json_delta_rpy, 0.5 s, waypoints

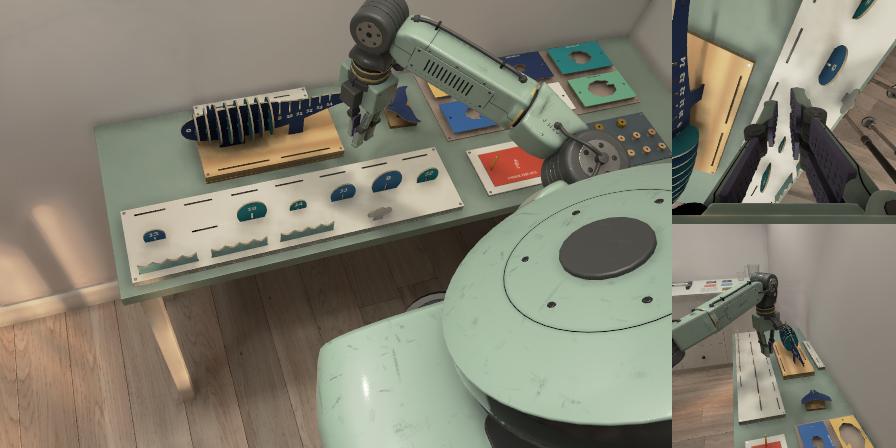R 691 -73 130, 0 0 -100, -91 -41 0, 12. Base. Camera 48 266 971, 47 -24 -85, -31 -94 9

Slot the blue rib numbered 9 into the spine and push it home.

{"arm": {"position": {"x": -52.1, "y": -52.5, "z": -55.5}, "rotation": {"roll": 0.0, "pitch": 0.2, "yaw": -24.0}}}
